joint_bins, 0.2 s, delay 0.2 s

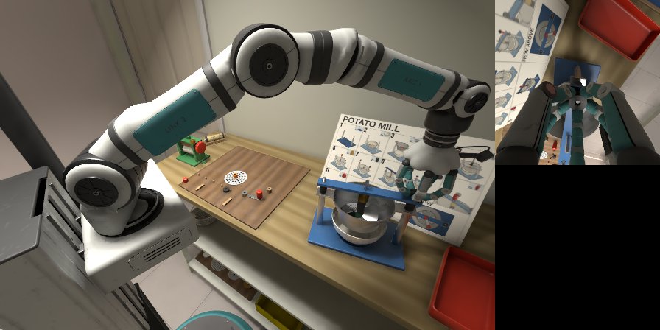R joints 28 56 56 0 68 166, 684 -333 1224, 0 0 -100, -97 25 0, 23, tips 0 -19 146, 19 -6 146, 12 16 146, -12 16 145, -18 -6 146. Torso joints 956. Base. Camera 96 -456 1650, 44 70 -56, 81 -58 -10

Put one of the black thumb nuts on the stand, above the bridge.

128 128 128 128 128 128 14 128 123 131 136 125 133 132 134 132 123 134 133 121 126 133 128 128 128 128
